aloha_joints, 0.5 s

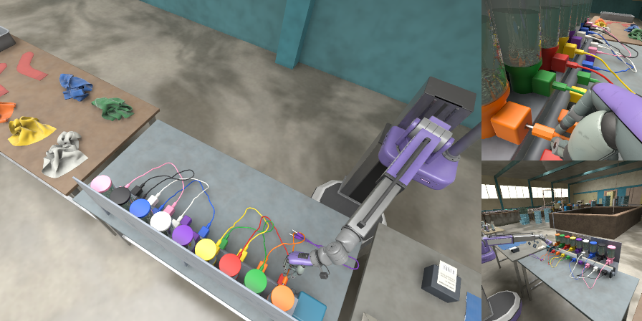R joints 12 83 262 -39 -50 103, 896 -260 153, 54 2 -84, 5 -100 0, 0, tips 14 41 122, 17 58 121, 7 35 80, -8 29 71, -17 31 62. Torso joints 704. Base. Camera 1223 -361 1309, -50 -26 -83, -54 84 6
[0.211, 1.449, 0.262, -0.674, -0.865, 1.801, 0.00, 0.014, 0.041, 0.122, 0.017, 0.058, 0.121, 0.007, 0.035, 0.080, -0.008, 0.029, 0.071, -0.017, 0.031, 0.062, 0.704, 0.000, 0.000, 0.000]

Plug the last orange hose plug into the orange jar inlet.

[0.197, 1.448, 0.275, -0.681, -0.867, 1.813, 0.00, 0.019, 0.071, 0.106, 0.021, 0.030, 0.110, 0.006, 0.034, 0.074, -0.008, 0.028, 0.064, -0.016, 0.031, 0.058, 0.704, 0.000, 0.000, 0.000]
